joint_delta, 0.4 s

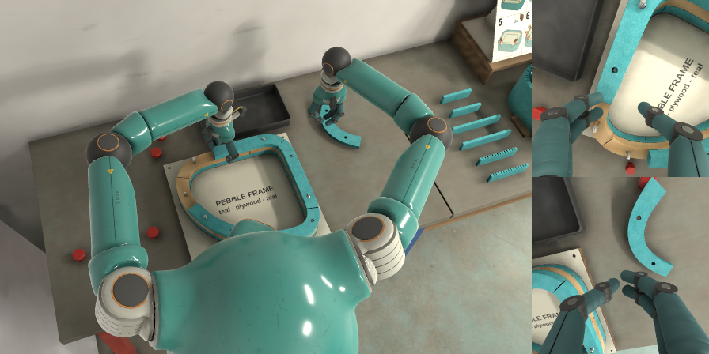R joints 75 66 -59 83 -93 90 -52, 532 -332 123, 0 0 -100, -9 -100 0, 2, tips 0 -10 145, 12 9 147, -12 10 147. L joints 100 25 -83 73 -87 81 -87, 501 -28 108, 0 0 -100, -91 -42 0, 48, tips 0 33 146, 12 -32 147, -12 -32 146. Torso joints 473. Base. Camera -299 106 1325, 49 -16 -86, -25 -97 4

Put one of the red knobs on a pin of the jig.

R518460491374490496381542t500477500i500521500m500521500 L484586499615494489627501t500500500i500500500m500500500 B500500500
